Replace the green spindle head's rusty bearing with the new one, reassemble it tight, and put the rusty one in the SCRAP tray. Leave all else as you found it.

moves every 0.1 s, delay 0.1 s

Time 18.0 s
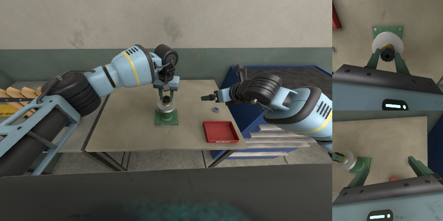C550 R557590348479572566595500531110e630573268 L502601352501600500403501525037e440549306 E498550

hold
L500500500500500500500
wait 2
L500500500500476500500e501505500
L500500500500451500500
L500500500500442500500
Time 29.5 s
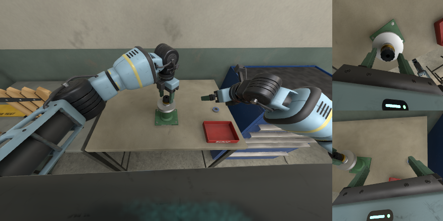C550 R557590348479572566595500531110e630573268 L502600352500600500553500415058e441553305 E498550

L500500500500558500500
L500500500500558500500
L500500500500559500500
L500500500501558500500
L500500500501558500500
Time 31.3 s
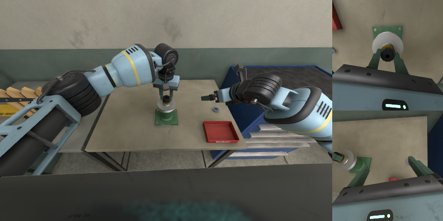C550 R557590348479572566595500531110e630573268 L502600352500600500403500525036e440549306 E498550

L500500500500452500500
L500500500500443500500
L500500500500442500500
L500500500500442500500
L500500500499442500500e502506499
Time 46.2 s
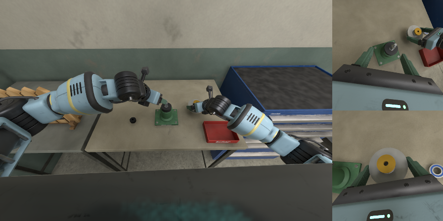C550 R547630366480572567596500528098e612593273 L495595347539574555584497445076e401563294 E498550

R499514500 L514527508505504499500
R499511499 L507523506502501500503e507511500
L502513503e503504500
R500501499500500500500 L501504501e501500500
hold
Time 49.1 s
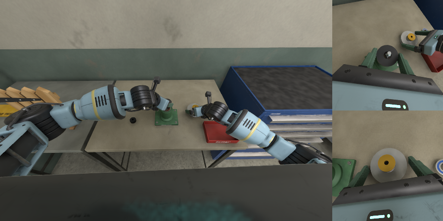C550 R547631363480571567596500528110e613593272 L503603353542570557580500441057e407566296 E498550

R500457483498498498493 L500468500
R489458483495493494500 L497469499
R477463486491487490492 L490471499500498499500
R468472491488483487500 L476480498500495499500
R464480495487481486492 L461490497500492500500
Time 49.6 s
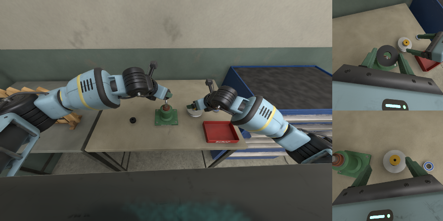C550 R539611356480581555589492545095e612583282 L498588353540570559583500443057e402559296 E498550

R462482496487480487500 L450495496500490500500e465495481
R464482497488480488492 L445497495500489500500e462495477
R464482497488480488500 L443498494500489500500e462496473
R464484496487479488492 L443500494500488500500e464497471
R465482496488479489500 L445499495500489500500e468496471
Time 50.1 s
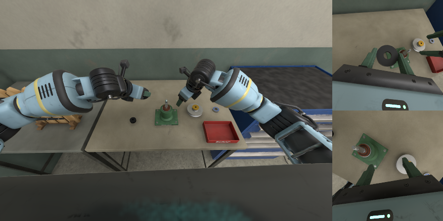C550 R520601354485595527562488577071e591571300 L469587351528570566592500461057e383557284 E498550

R466484496488479489493 L449500495500490500500e471496472
R468488496488480490500 L461499496500492500500e479496478
R470494497489481491496e456474512 L472498497500494500500
R477509498492485493500 L487499499500497500500
R484523499494489495500 L496500500
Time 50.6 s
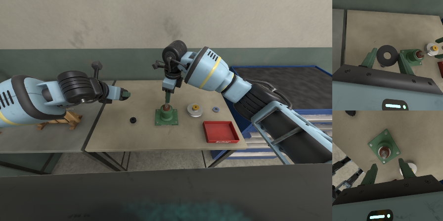C550 R504597353498600503530497595060e568559308 L450586349519570569596500474057e373555273 E498550

R492529499
R497524500
R500514500500500500500
hold
R500500500
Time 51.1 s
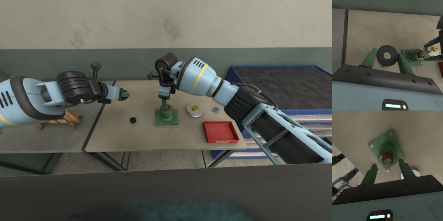C550 R501607352500600500525500597060e564563308 L450586349519570569597500474057e372555273 E498550

hold
R500502500
R500510500
R500518500
R501520500
R500516500
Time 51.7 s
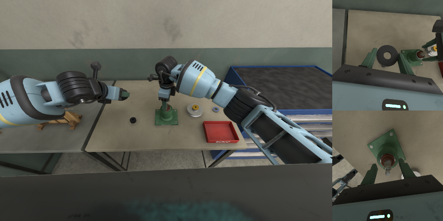C550 R501613352500600500525500597060e564566307 L450587349519570569597500474057e372555273 E498550

R500509500
R500503499
hold
R500500500500500500469
hold
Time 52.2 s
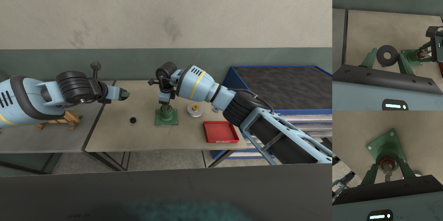C550 R501616352500600500525500597060e564567307 L450586349519570569597500474057e372555273 E498550

hold
hold
hold
hold
R500497500500524500500
R500495500500548500500
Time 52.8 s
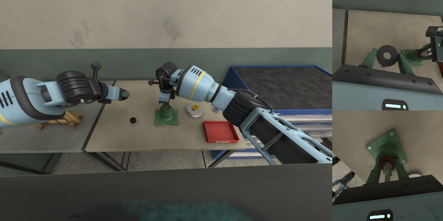C550 R501616352500600500529500596041e564567306 L450587349519570569597500474057e372555273 E498550

R500494500500558500500
R500494500500560500500
R500494500500560500500
R500494499500559500500e495508497
R500494499500559500500e494509497
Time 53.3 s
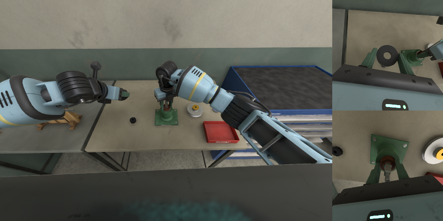C550 R501615352500600500598500521041e562571305 L450586349519570569597500474057e372555273 E498550

R500494499499559500500e494508497
R500494500499559500500
R500495500500559500500
R500495500500559500500
R499495499500551500500
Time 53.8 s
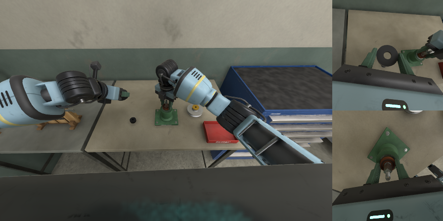C550 R501613352500600500564500423041e560575303 L450586349519570569597500474057e372555273 E498550

R499494499500511500500e501493503
R499493500500467500500
R500492500500446500500
R500492500501442500500
R500492500501441501500
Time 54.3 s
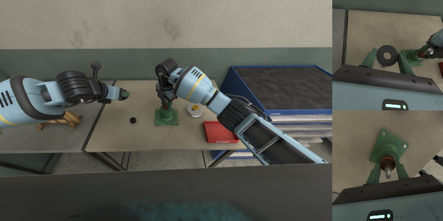C550 R501612352501600500581499442041e561570305 L450586349519570569597500474057e372555273 E498550

R500492499500442501500
R500494499500441500500
R500498500500446500500
R500500500500467500500
R500499500500489500500
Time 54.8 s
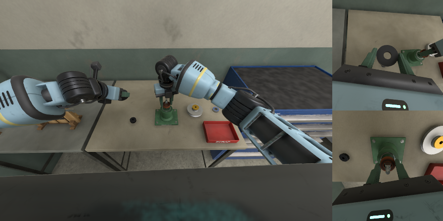C550 R501609352500600500592500539041e563565307 L450587349519570569597500474057e373555273 E498550

R500500500500498500500
hold
R500498500
R500487500
R500475500
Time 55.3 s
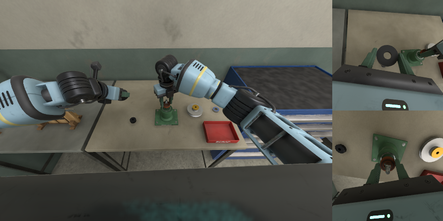C550 R501607352500600500590500543041e563564307 L450587349519570569597500474057e373555273 E498550

R500469500
R501467499e503478505
R506468497500501500500e511472505
R513473495500502500500e520471503
R527486490500504500500e535483499
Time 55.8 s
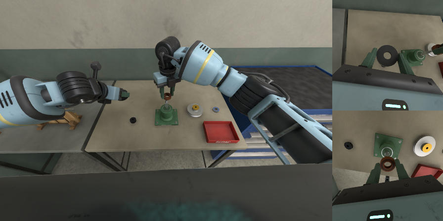C550 R504591351500600500591500542041e568551309 L450586349519570569597500474057e373555273 E498550

R542499484500506500500e548498495
R551506480500508500500e558500490
R555507478499509500500e560498484
R556507478499509500500e557502480
R557508478499508500500e555505475
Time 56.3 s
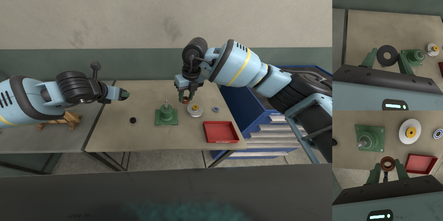C550 R530593341500600501596500528041e597550303 L450586349519570569597500474057e372555273 E498550

R556509478499508500500
R556508479500509500500
R555512478500509499500
R553514479500508499500
R546521482500507500500
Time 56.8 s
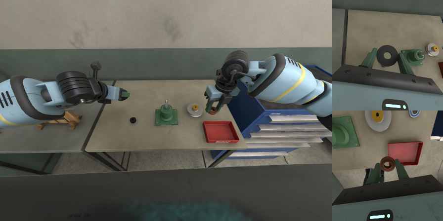C550 R560599329500600501599500513041e623553284 L450587349519570569597500474057e372555273 E498550

R539530485499506500500
R528538490499504500500
R518541494500503500500
R509536497
R504528498
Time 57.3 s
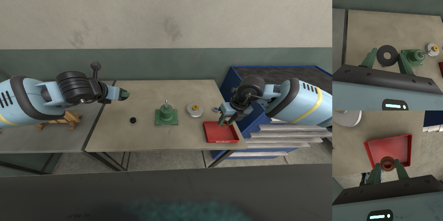C550 R574618324500600500600500506041e632559272 L450587349519570569597500474057e372555273 E498550

R501515499
hold
hold
hold
hold
R500512500
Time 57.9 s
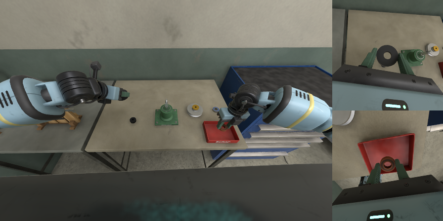C550 R574622324500600500600500506041e632560272 L450587349519570569597500474057e372555273 E498550

R500524500
R500529500
R500527500
R500521499
R500513500
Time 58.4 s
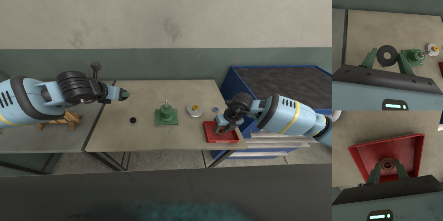C550 R574635323500600500600500506041e630565272 L450587349519570569597500474057e372555273 E498550

hold
R500502500
hold
hold
R500501500500500500517
R500500500
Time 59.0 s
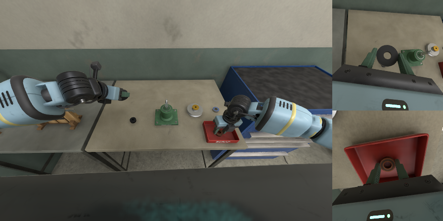C550 R574636324500600500600500506041e630566272 L450587349519570569597500474057e373555273 E498550

hold
R500497500
R500486500
R500474501
R501464504
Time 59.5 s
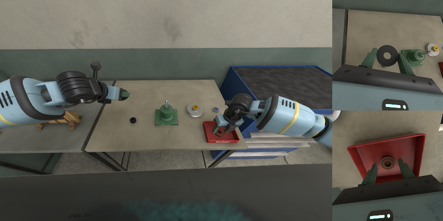C550 R574631324500600500600500506058e631564272 L450586349519570569597500474057e372555273 E498550

R502460510
R505468523500500500503
R508480536500501500504
R510491547
R511497553
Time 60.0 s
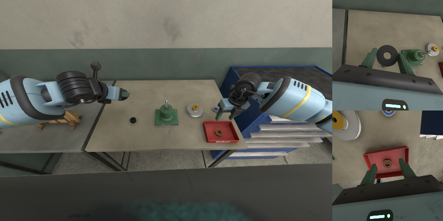C550 R577617339500600500600500505062e627560279 L450587349519570569597500474057e372555273 E498550

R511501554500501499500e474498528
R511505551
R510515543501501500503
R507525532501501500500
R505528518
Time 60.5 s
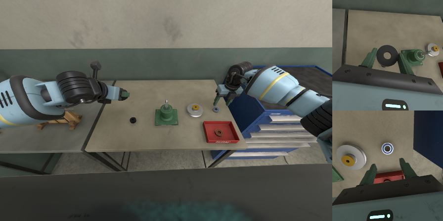C550 R582622363499600499600501503065e612561292 L450586349519570569597500474057e373555273 E498550

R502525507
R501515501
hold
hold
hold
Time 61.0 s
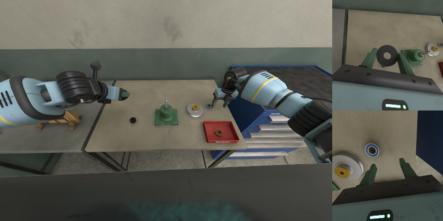C550 R583629365500600500600500503065e610564293 L450586349519570569597500474057e372555273 E498550

hold
R491499509
R482498517
R477498521
R479501520
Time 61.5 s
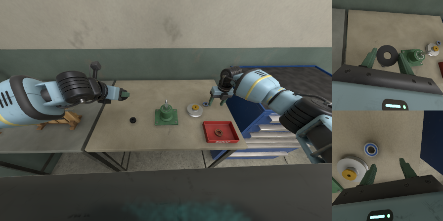C550 R577628371500600500600500503065e602564298 L450586349519570569597500474057e373555273 E498550

R486510514
R494520506
R499522502
R500518501
R500510500
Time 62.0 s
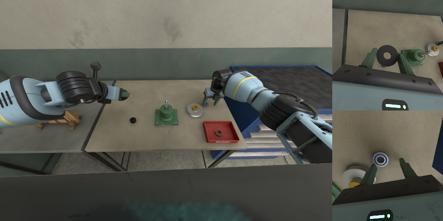C550 R573636375500600500600500503064e592567301 L450586349519570569597500474057e372555273 E498550

hold
R500507499499500499465
hold
hold
hold
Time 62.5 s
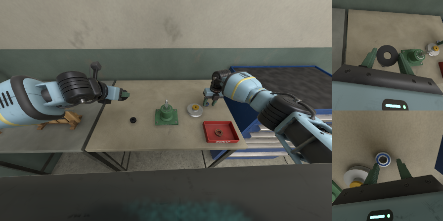C550 R572636376499600501600501503035e592567302 L450587349519570569597500474057e373555273 E498550

hold
hold
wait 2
R502497499
R502488500499500499519
R499483505
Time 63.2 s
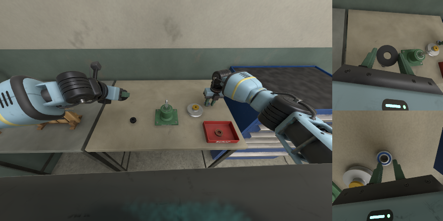C550 R573635375500600500600500503029e593566301 L450587349519570569597500474057e372555273 E498550

R496485509500500500529
R494491509
R496493509
R498497506
hold
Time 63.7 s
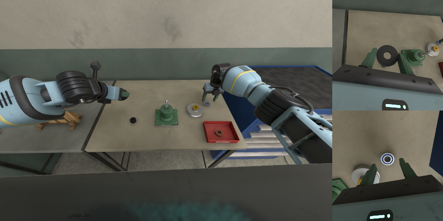C550 R571628379500600500600500503064e586562305 L450586349519570569597500474057e373555273 E498550

hold
hold
R501510499
R502519499
R501521499
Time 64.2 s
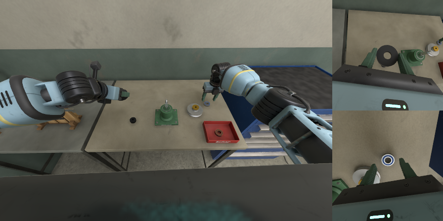C550 R571631379500600500600500503064e585564305 L450586349519570569597500474057e372555273 E498550

R500516500
R500509500501500499500
hold
hold
R500501499500500500465
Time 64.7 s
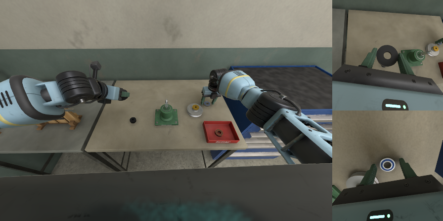C550 R571637380501600500600499503064e583566304 L450586349519570569597500474057e372555273 E498550

hold
R500500500
hold
hold
hold
